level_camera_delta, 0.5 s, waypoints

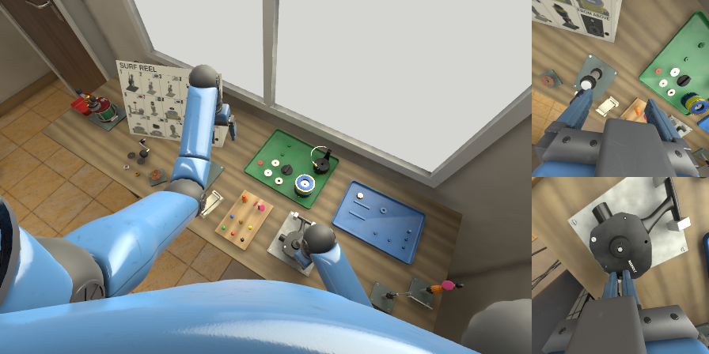R 128 832 166, 0 100 0, 77 0 64, 10. L -161 678 544, 0 100 0, 99 0 -13, 94. Base. Camera 896, 0 87 49, 100 0 0

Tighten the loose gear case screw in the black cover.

R500500500500500500490 L499500500 B500500500
